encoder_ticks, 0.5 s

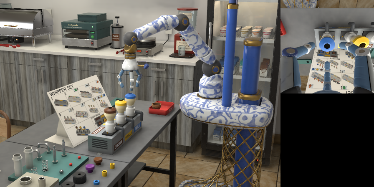R joints -35 31 18 78 -10 72 -5, 414 385 254, 1 1 -100, 51 86 1, 74, tips 0 -45 146, 39 22 146, -39 23 146. Torso joints 539. Base. Camera -369 2273 818, 34 -89 -28, -93 -36 0
1647,2404,2257,2934,1936,2863,1988,74,0,-45,146,39,22,146,-39,23,146,539,0,0,2048

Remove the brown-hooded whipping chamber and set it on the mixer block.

1645,2407,2256,2929,1935,2867,1989,76,0,-45,146,39,22,146,-39,23,146,539,-1,9,2048
